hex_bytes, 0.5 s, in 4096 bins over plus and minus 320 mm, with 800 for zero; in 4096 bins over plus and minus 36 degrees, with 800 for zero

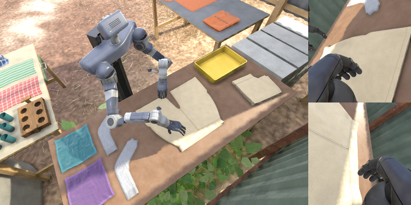R 54 1052 422, 7 97 -22, 99 -5 11, 68, tips 15 8 125, 21 91 126, 4 93 125, -12 92 122, -28 93 108. L -40 1049 756, 1 100 1, 14 -1 99, 63, tips 15 -11 125, 21 -88 126, 4 -90 126, -12 -91 121, -27 -92 108. Base. Camera 1959, -8 84 54, 100 9 0

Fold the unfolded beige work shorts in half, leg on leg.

7678528A47A175960954D80082E8028007DF8008007E78008017E48008017E780A9676BB8508087F2BD45447FA8648028007E37FC8007FF80080181A8007FF814805800800800
